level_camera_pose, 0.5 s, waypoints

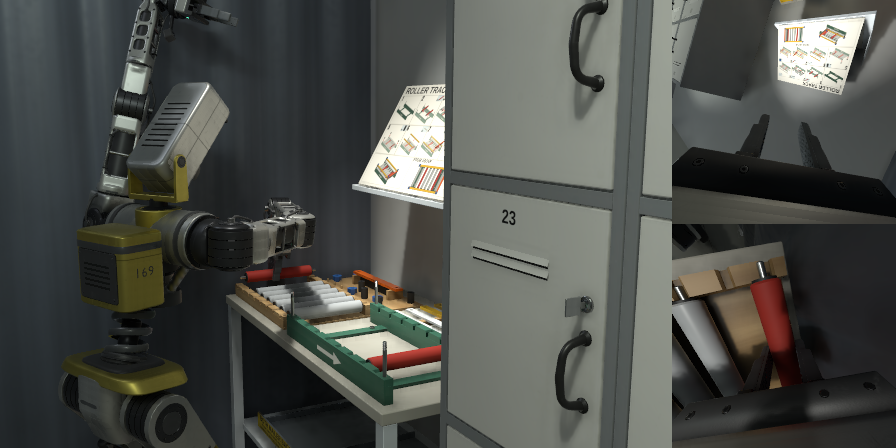R -186 490 2114, -12 96 26, -41 -28 87, 31. L -261 -207 1879, 93 28 -24, 21 13 97, 41. Camera 551, 0 16 99, 100 1 0
R453623779488596526459472587031 L435448720593528476521513597041

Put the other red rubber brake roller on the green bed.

R467607750492598517458481589000
